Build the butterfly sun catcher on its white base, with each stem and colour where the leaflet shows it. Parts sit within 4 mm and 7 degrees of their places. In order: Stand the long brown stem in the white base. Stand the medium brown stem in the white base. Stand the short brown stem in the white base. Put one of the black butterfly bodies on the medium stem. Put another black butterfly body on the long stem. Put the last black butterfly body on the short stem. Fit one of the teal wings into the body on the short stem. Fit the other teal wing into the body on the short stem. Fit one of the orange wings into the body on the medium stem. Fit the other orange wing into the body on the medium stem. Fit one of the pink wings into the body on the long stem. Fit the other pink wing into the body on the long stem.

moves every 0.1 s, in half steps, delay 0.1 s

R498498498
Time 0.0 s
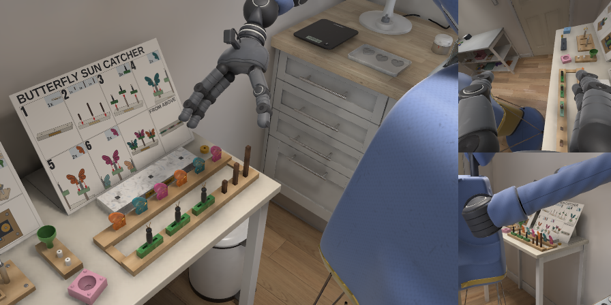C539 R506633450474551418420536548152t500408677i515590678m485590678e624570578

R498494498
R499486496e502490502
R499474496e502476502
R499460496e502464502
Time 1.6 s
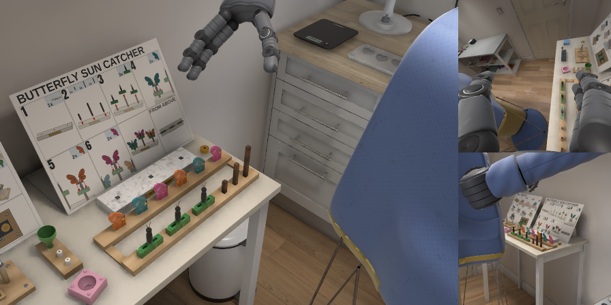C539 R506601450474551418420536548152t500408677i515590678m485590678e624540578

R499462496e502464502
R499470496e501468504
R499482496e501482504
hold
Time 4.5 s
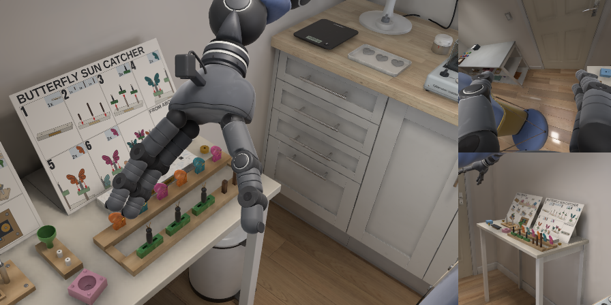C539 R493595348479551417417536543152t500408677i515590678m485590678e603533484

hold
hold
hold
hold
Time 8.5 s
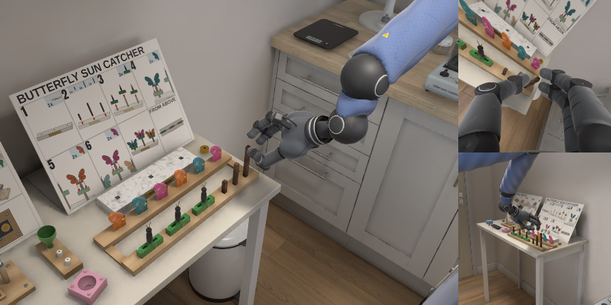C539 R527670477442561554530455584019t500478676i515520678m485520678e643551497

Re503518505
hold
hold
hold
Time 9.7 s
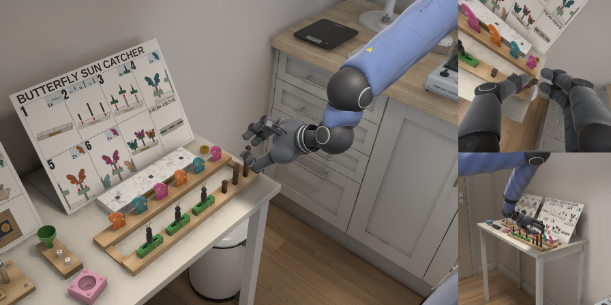C539 R522677483443559557532453582016t500480676i515519678m485519678e641560499

Rt500505500i500496500m500496500
Rt500505500i500496500m500496500
Rt500505500i500496500m500496500
Rt500505500i500496500m500496500
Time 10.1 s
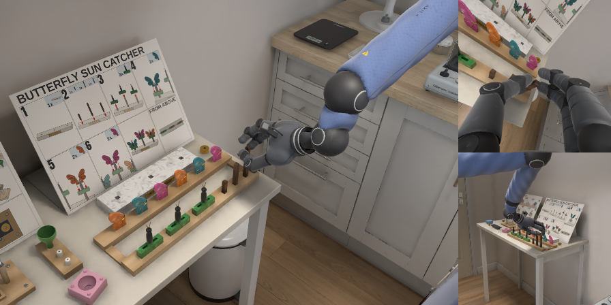C539 R522679483443559557532453582005t500487676i515514678m485514678e641561499

Rt500499500i500496500m500501500
Rt500499500i500496500
Ri500496501
R499492496t500503499i500499500m500497499
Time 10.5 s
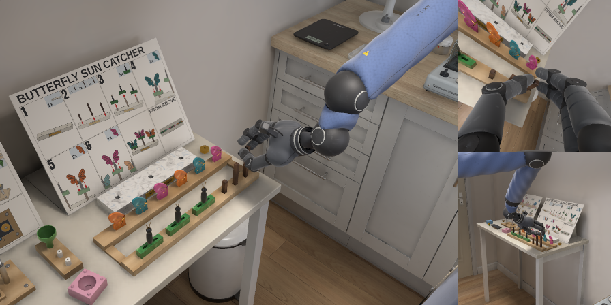C539 R521679483443559557532453582003t500487677i515510678m485515678e641561499

R499480496t500508497i500497498m500494498
R497466497t500512495i500494496m500490497
R493452496502500498500t500511495i500494497m500490497e498460491
R475442493t500509496m500489496e468448487
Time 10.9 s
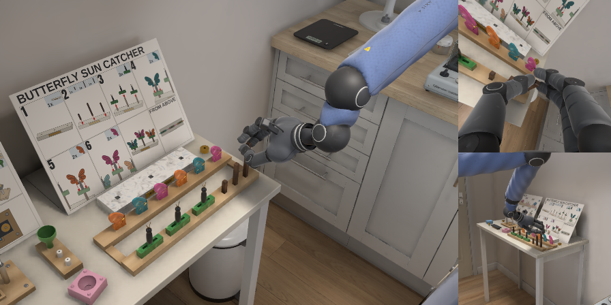C539 R521674483443559557532453582000t500491675i515506676m485514678e641556498

R445436488e433440480
R419442485503502497500e405448476
R403456484e389464472
R395468484
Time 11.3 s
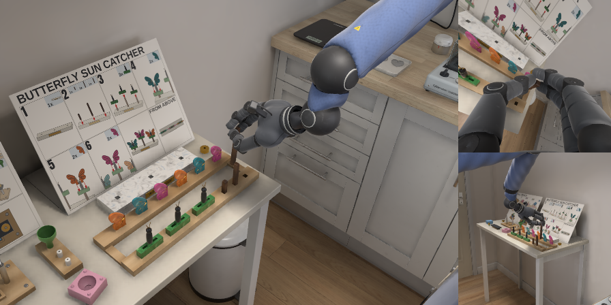C539 R509662482443559557532451581000t500491675i515505676m485514678e622544493

R393478483502502498500
R393484483
R394488481502500498500
R394498481502500498500e405512467
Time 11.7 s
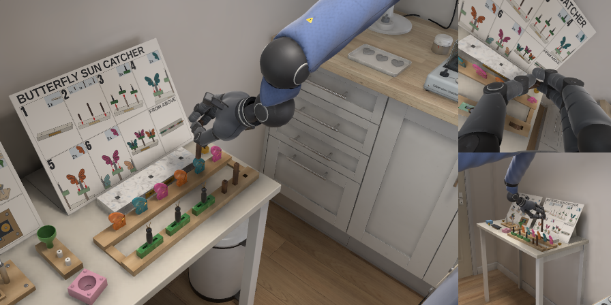C539 R486659479445559558532450581000t500491675i515505676m485514678e601544487

R395510482502502498500
R407526484
R431544487504500499500
R459550491
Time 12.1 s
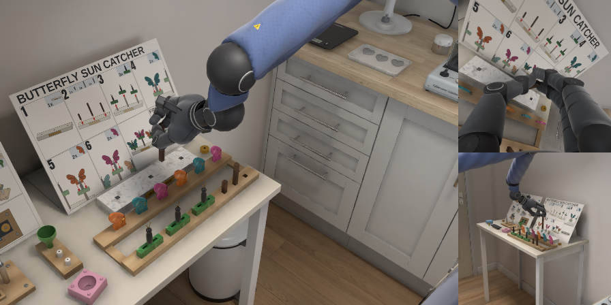C539 R465663477446560560532449580000t500491675i515505676m485514678e582549481

R481542494
R495526497
hold
R501500496t500507497m500488495
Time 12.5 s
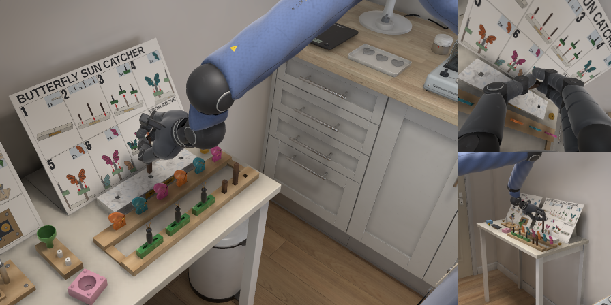C539 R461671476446559560532448579000t500491675i515505676m485514678e578554480

hold
hold
hold
hold
R499496496
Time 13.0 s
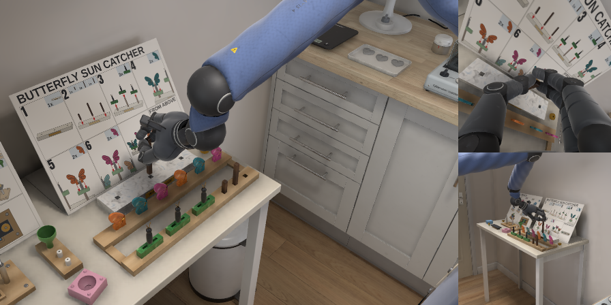C539 R461671476446559560532448579000t500491675i515504676m485514678e579554480

hold
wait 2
R501500496
R501504496500502500500
R502506498
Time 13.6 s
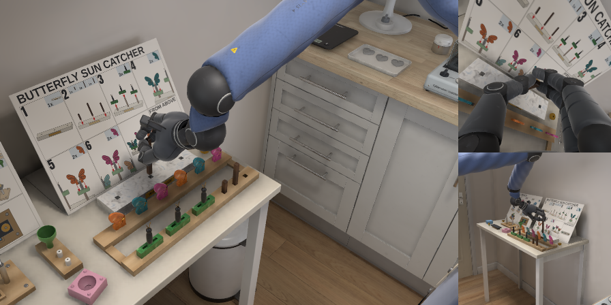C539 R461671476446559560532448579000t500491675i515504676m485514678e578555480

R500508498
R500508500
R500506498
R500504498502502500500
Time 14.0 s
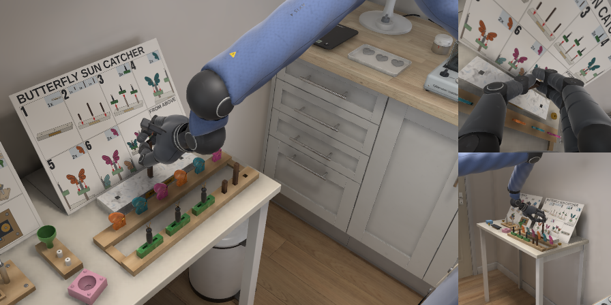C539 R461673476446559561532448579000t500491675i515504676m485514678e578556480

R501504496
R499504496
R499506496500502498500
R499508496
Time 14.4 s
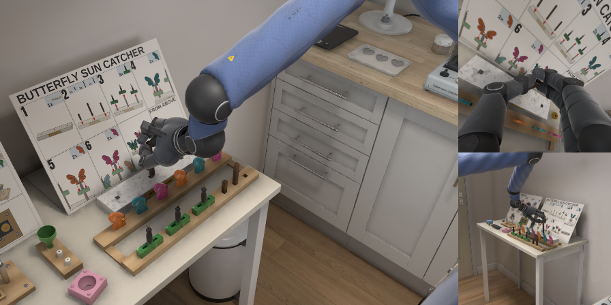C539 R462675476447559562533447578000t500491675i515504676m485514678e576557480

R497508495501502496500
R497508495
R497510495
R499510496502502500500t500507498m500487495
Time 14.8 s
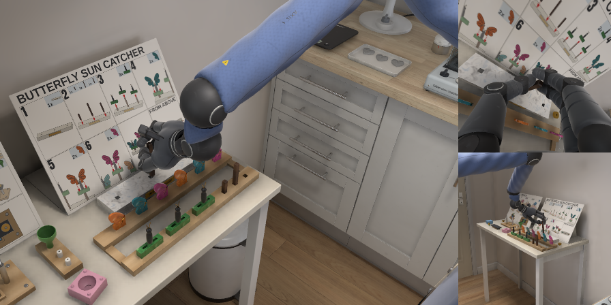C539 R461677476449559562533447578000t500491675i515504676m485514678e574559479

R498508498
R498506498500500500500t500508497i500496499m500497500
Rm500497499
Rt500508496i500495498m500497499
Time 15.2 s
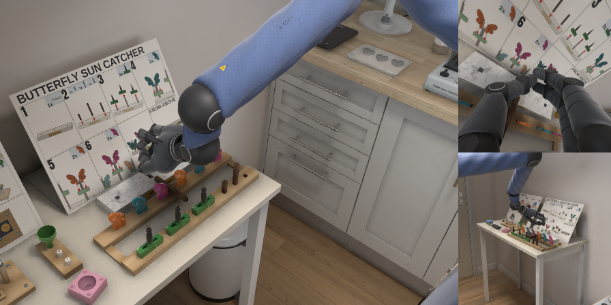C539 R461679476449559563533446578000t500494675i515506676m485507676e573560478

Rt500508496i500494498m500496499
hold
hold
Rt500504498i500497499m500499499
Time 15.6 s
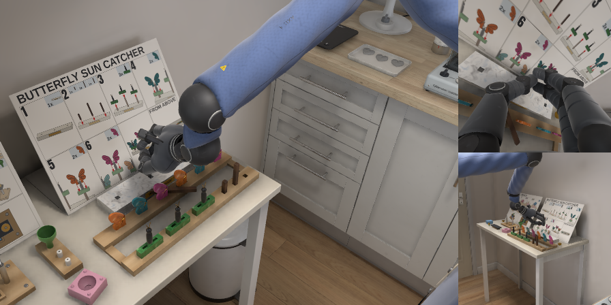C539 R461679476449559563533447578000t500494675i515505677m485507676e573560479

Rt500501499i500499500m500501500
R500494498498500500500t500498500i500503500m500503501
R501490496494502499500t500491501i500508501m500508502
R503488497491504496500t500488501i500511501m500510501
R509490494485506495500i500510501m500508501
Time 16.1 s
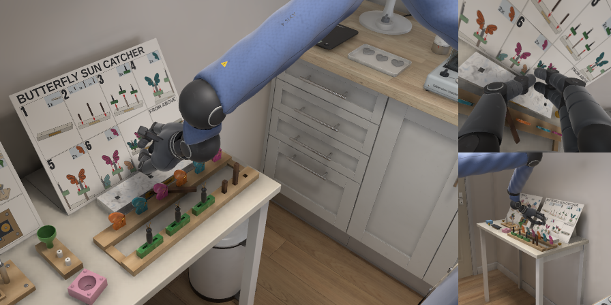C539 R461678476451562561534449579004t500486676i515512677m485513678e575559479

R529494488475510491500
R552500485466512487500
R574506479460514485500
R587514476456516485500
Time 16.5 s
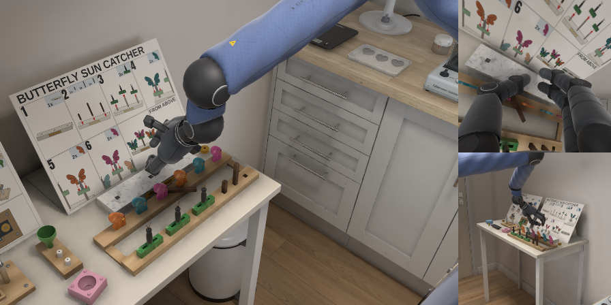C539 R472678473461578549537465586014t500481676i515518678m485517678e585558484

R589522474452518484500
R583528477452518484500
R561532482454516484500
R539532490458514485500
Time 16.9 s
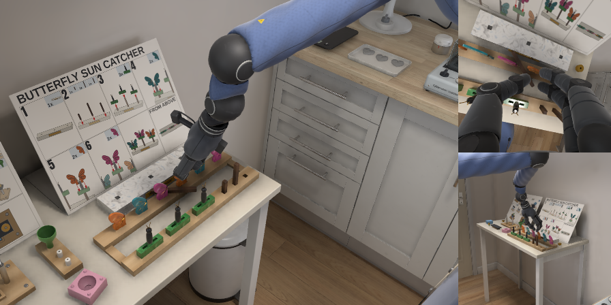C539 R489685468474593524546490588014t500481676i515518678m485517678e600563492

R518526494470510487500
R505516495481506492500
R499506496491504496500
R498500498496502499500
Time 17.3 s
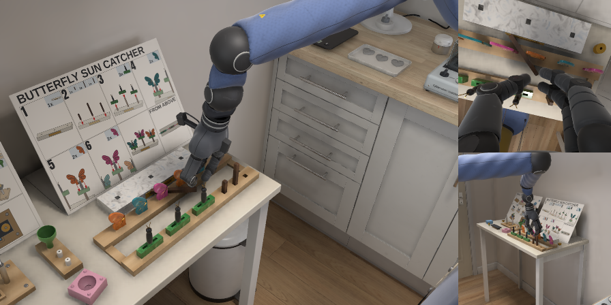C539 R492689467481598510551501586014t500481676i515518678m485517678e603568494

hold
R500498498
R500500498t500497500i500502500m500503500
R500510498498498498500
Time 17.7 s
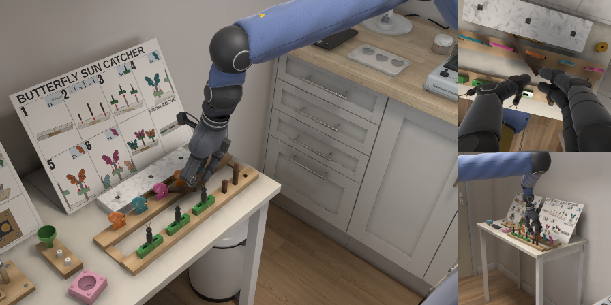C539 R492689467481598510551502586015t500480676i515518678m485518678e603569494

R498522500
R498528500497500495500
R498530498
R499526496
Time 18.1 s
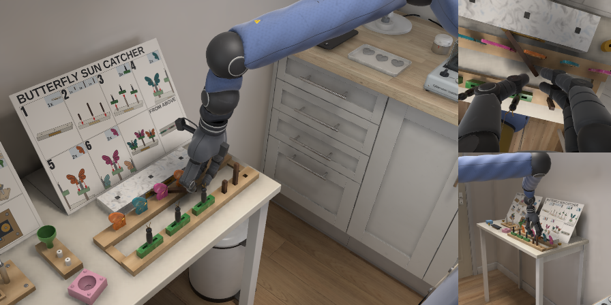C539 R492695467483598508550502586019t500478676i515520678m485520678e601572493

R501522496
R500516498500500500500e494512499
R500514498e496508499
R498508498
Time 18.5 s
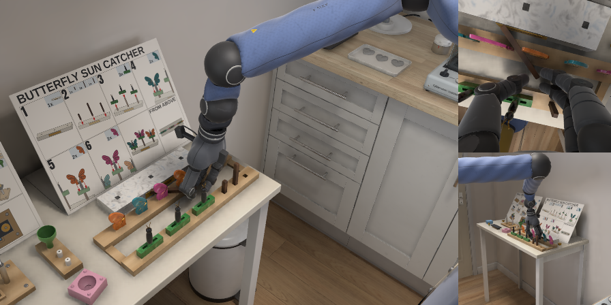C539 R492699467483598507550502586019t500478676i515520678m485520678e600574493

hold
Rm500499500
Rt500504500i500496500m500495500
hold
Rt500504500i500496500m500495500
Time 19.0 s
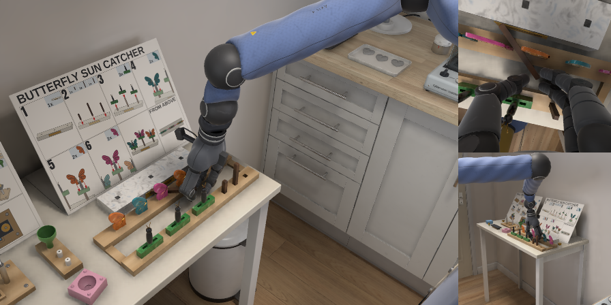C539 R492700467483598507551502586014t500481676i515518678m485517678e600575493

Rt500504500i500496500m500495500
Rt500504500i500496500m500495500
Rt500504500i500495500m500495500
Rt500504500i500495500m500495500
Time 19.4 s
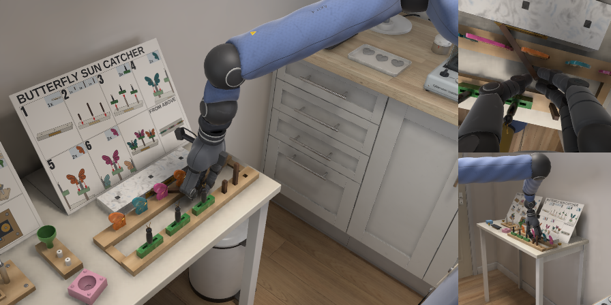C539 R492700467483598507551502586004t500485676i515513678m485511678e600575493

Rt500504500i500495500m500495500
Rt500502499i500498499m500499499
Rt500506497i500495497m500497498
Rt500510495i500492496m500494497
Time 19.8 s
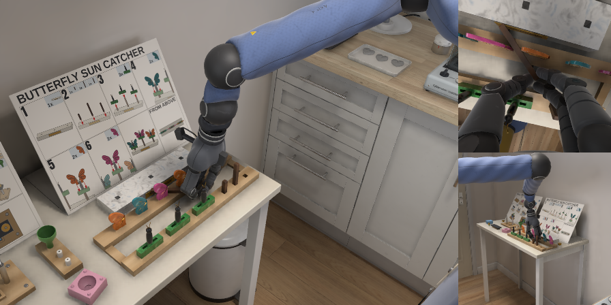C539 R492700467483598507550502586000t500487676i515512678m485507677e600575493

hold
Rt500509496i500490496m500495498
Rt500506498i500491497m500498500
Rt500503499i500494498m500501501
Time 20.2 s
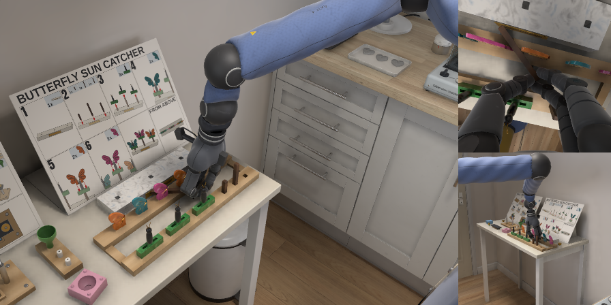C539 R492700467483598507550502586000t500489675i515512678m485503676e600575493

Rt500502500m500503501
hold
Rt500503499
Rt500504498m500499500
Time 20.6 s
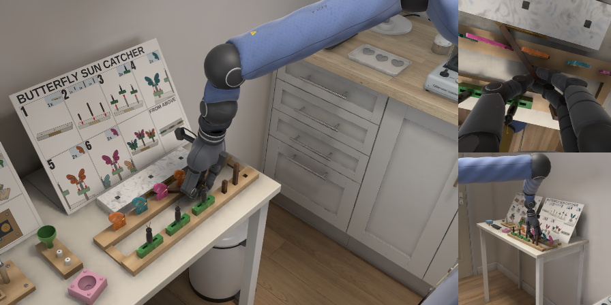C539 R492700467483598507550502586000t500488676i515512678m485506677e600575493

R500494498
R500490500
R500486502
R500484502
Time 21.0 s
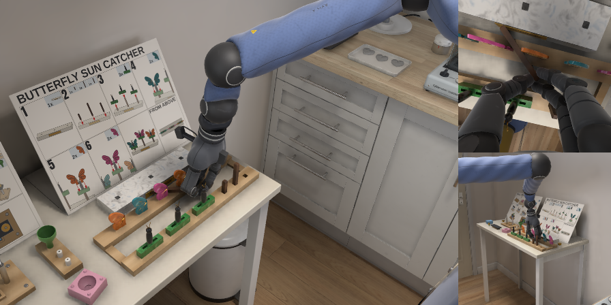C539 R492699468483598507550502586000t500488676i515512678m485504677e601574493

R498480500
R498476498
R501474496
R501474494
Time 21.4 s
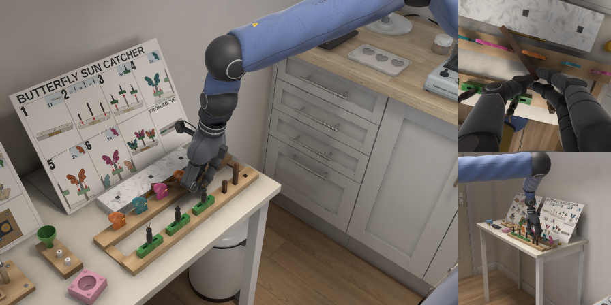C539 R492694468483598507550502586000t500488676i515512678m485504677e601571493

R500476492
R500476492
R500470492
R499464494
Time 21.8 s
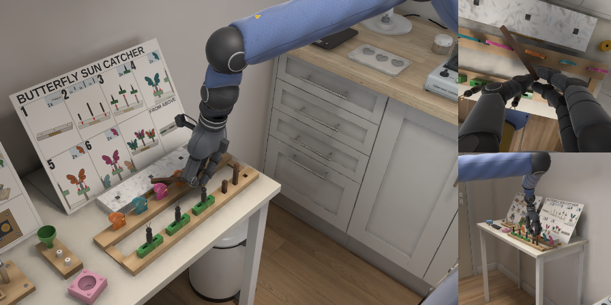C539 R492689467483598507550502586000t500488676i515512678m485504677e602568493

R499464496
R500470498
R500480498
hold
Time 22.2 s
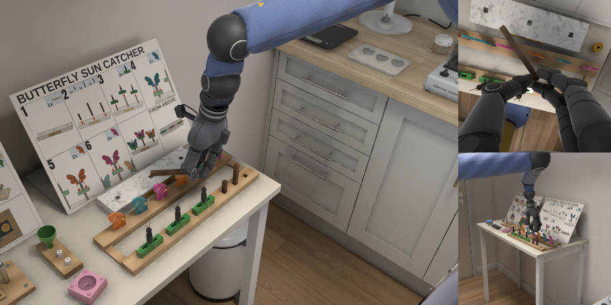C539 R492683467483598507550502586000t500488676i515512678m485504677e603564493

R498496498
hold
hold
R498494498498502500500
R498490498497504497500
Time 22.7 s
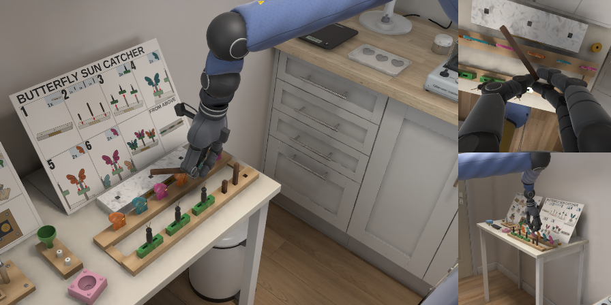C539 R492683467483598507551503586000t500488676i515512678m485504677e603564493

R498488498493508494500
R498490500487512493500
R498492500485516493500
R496492501483518492500
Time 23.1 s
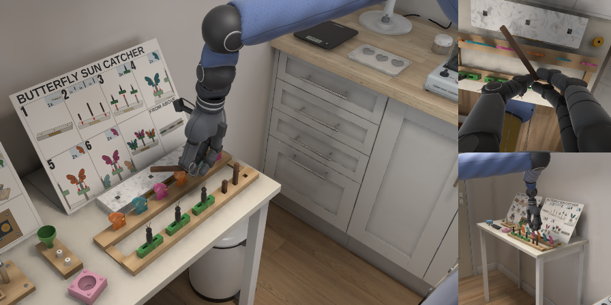C539 R492681467488599500558507581000t500488676i515512678m485504677e602565493

R496492499484518490500
R496490499484518490500
R492490500482520490500e485500495
R491490504480522488500e476484489
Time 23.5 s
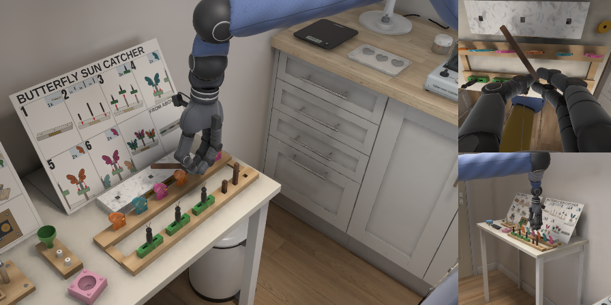C539 R491680467494599488570513571000t500488676i515512678m485504677e599566492

R491488506476524487500e474490488
R489488504474526486500e475504491
R484488507472530486500e468500487
R482488508472530486500t500503499e466504487
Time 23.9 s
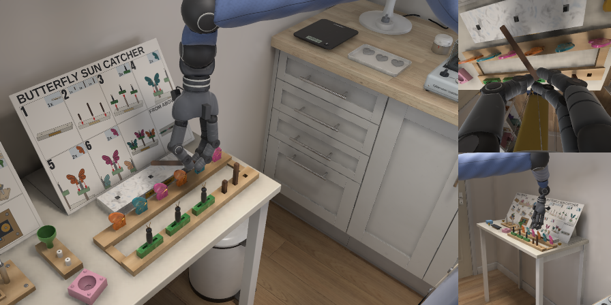C539 R488678468500596470583517553000t500488676i515512678m485504677e594564490

R479488510473530484500t500504499i500493498e464508486
R479488510471532484500t500503499i500494498e461508483
R478488510470532486500e457510481
R475490511472530486500t500505498i500493497e457514481
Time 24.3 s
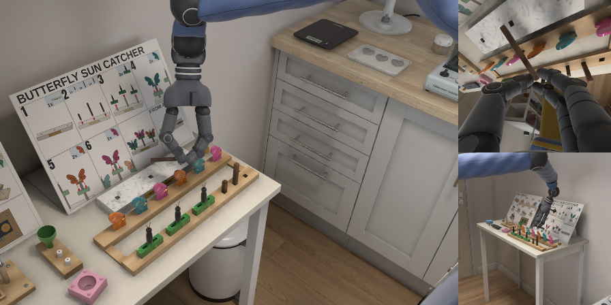C539 R484675471501587450595515528000t500488676i515512678m485504677e587565487

R473490513472530486500t500506498i500492497m500499499e457524483
R473490511471532484500t500507497i500491497m500498499e453526480
R475492511471532484500t500508496i500490496m500497498e455532480
R476494509472530486500t500509496m500497498e461540481
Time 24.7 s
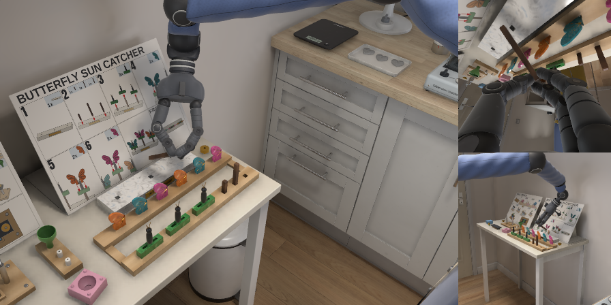C539 R478673473497574433600507503000t500489676i515512678m485503676e579569483

R475494511472530486500i500489495m500497498e464540484
R476494509470532486500m500497499e470544486
R473492511470532486500e472548486
R473492511470532486500e476552487
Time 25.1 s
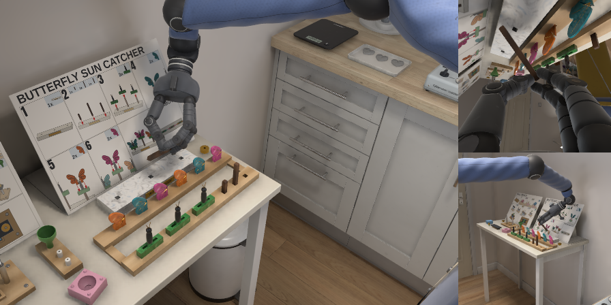C539 R472671477487559421598494480000t500489676i515512678m485502675e575577482

R474496509470530486500e487554493
R474494507470532486500e497560497
R478496506470532486500e507568504
R483500505472532486500e521574507
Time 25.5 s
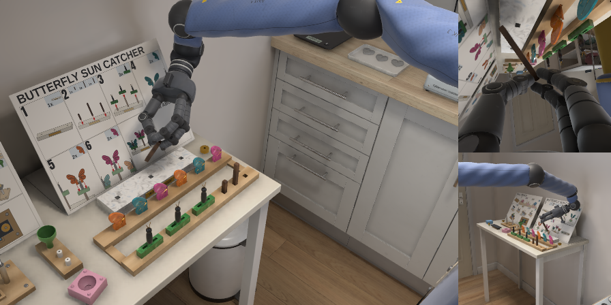C539 R466670479474543414590477462000t500489676i515512678m485502675e575589482

R487502503472530486500e534572513
R487500501472528486500e548570516
R492500498478526489500e549570519
R494500499481522492500e545566512
